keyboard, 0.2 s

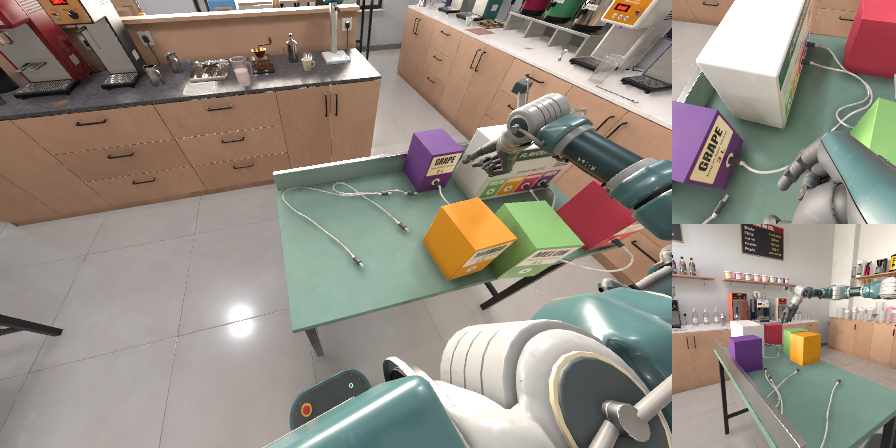R 399 415 542, -44 78 44, 89 42 15, 14, tips 15 26 124, 15 67 125, 6 44 74, -10 40 66, -21 39 59. Base. Camera 685, 0 80 61, 100 0 0

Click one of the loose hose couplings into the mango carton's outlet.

> a10 f7 s4 i1 e12 l2 x1
